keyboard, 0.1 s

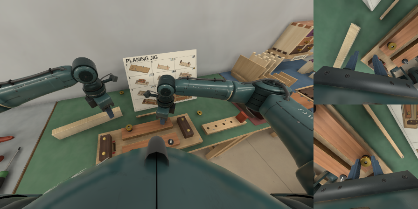R 33 441 290, 0 100 0, 25 0 97, 31. L -219 378 286, -2 100 1, 71 2 -70, 42. Base. Head 0 49. Camera 509, 0 75 66, 100 0 0

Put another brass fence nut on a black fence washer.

R> z12
